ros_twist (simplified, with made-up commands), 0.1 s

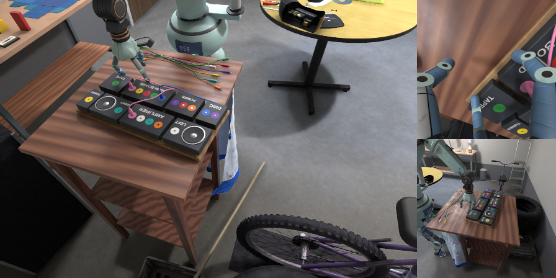R 469 -56 918, -5 0 -100, 100 -6 -5, 106, tips 0 -68 147, 64 16 146, -49 1 145. Base. Camera 1146 456 1478, -60 -21 -77, -27 96 -5

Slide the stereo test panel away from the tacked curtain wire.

twist: {linear: {x: 0.047, y: -0.031, z: 0.001}, angular: {x: -0.01, y: -0.01, z: 0.17}}
gripper: {position: 0.142}
thumb: {thumb_x: 0.000, thumb_y: 0.000, thumb_z: 0.000}
index: {index_x: 0.002, index_y: 0.023, index_z: -0.009}
middle: {middle_x: 0.012, middle_y: 0.014, middle_z: -0.006}
cmd_vel: {linear: {x: 0.000, y: 0.000}, angular: {z: 0.00}}
